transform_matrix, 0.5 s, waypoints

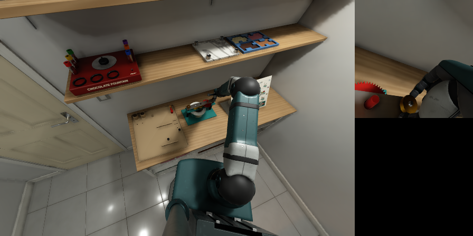R 741 -13 173, 0 0 -100, 100 -4 0, 17, tips 14 25 124, 15 70 125, 7 45 70. Base. Head 10 58. Camera 8 185 963, 52 9 -85, 17 -99 0
matrix: 0.041 0.999 0.000 0.741 0.999 -0.041 -0.001 -0.013 -0.001 0.000 -1.000 0.173; gripper: 0.017; thumb: 0.014 0.025 0.124; index: 0.015 0.070 0.125; middle: 0.007 0.045 0.070
base: 0.000 0.000 0.000
head: 0.170 1.015

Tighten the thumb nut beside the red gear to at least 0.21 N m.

matrix: 0.044 0.999 0.000 0.741 0.999 -0.044 0.003 -0.015 0.002 0.000 -1.000 0.173; gripper: 0.000; thumb: 0.003 0.040 0.124; index: 0.028 0.055 0.124; middle: 0.007 0.045 0.069
head: 0.172 1.015
